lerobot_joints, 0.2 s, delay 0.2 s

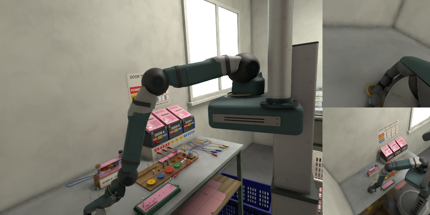R joints -46 86 77 -28 35, 475 479 4, -10 40 -91, 95 32 4, 0, tips 19 38 106, 19 51 108, 7 44 65. Torso joints 823. Camera -76 733 527, 58 -79 -18, -81 -57 -10
{"j1.pos": -46.2, "j2.pos": 86.2, "j3.pos": 76.6, "j4.pos": -27.8, "j5.pos": 35.1, "grip.pos": 0, "thumb_x.pos": 18.7, "thumb_y.pos": 38.2, "thumb_z.pos": 105.8, "index_x.pos": 19.4, "index_y.pos": 50.8, "index_z.pos": 107.9, "middle_x.pos": 6.6, "middle_y.pos": 44.3, "middle_z.pos": 64.5, "t1.pos": 823.4}

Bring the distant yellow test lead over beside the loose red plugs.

{"j1.pos": -46.1, "j2.pos": 81.0, "j3.pos": 81.7, "j4.pos": -27.7, "j5.pos": 35.1, "grip.pos": 0, "thumb_x.pos": 17.7, "thumb_y.pos": 40.2, "thumb_z.pos": 104.8, "index_x.pos": 19.4, "index_y.pos": 47.8, "index_z.pos": 105.9, "middle_x.pos": 6.6, "middle_y.pos": 44.4, "middle_z.pos": 67.7, "t1.pos": 823.5}
